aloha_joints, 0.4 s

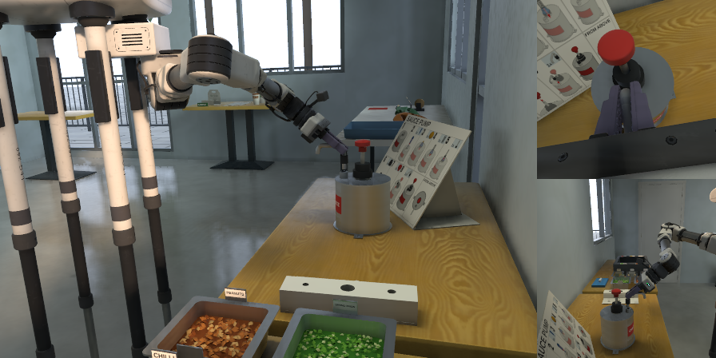R joints 69 103 -102 139 -142 76 102, 718 -60 223, 73 -23 -64, -31 -95 -1, 11. Torso joints 671. Base. Camera 519 -1324 467, -1 97 -25, 100 0 -5
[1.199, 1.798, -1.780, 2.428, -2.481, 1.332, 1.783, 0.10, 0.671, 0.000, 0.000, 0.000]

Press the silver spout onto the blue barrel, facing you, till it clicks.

[1.187, 1.771, -1.822, 2.417, -2.520, 1.334, 1.790, 0.00, 0.671, 0.000, 0.000, 0.000]
